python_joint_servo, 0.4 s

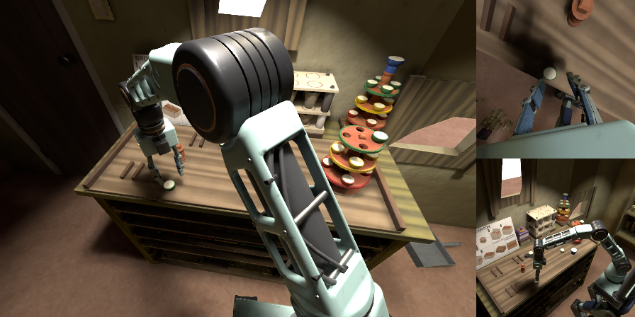R joints -47 37 2 81 -2 62 6, 405 424 96, 0 -1 -100, 69 -72 1, 56. Torso joints 267. Base. Head 8 45. Camera 0 146 605, 70 10 -71, 14 -99 0
arm.servo_j([-0.822, 0.638, 0.042, 1.420, -0.035, 1.088, 0.112])
arm.gripper.move(0.056)
torso.move(0.267)
base.move(0.000, 0.000, 0.000)
head.move(0.136, 0.786)

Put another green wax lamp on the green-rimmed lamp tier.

arm.servo_j([-0.841, 0.673, 0.046, 1.395, -0.036, 1.072, 0.134])
head.move(0.137, 0.788)
